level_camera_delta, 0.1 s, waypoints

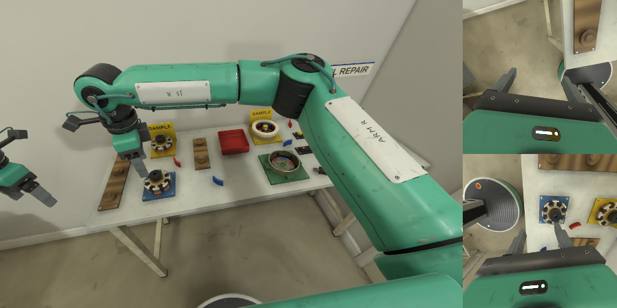R -238 350 328, 0 100 0, -41 0 91, 60. L -522 409 258, 0 100 0, 98 0 -19, 97. Base. Camera 1321, 0 69 72, 100 0 0

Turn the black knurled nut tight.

done
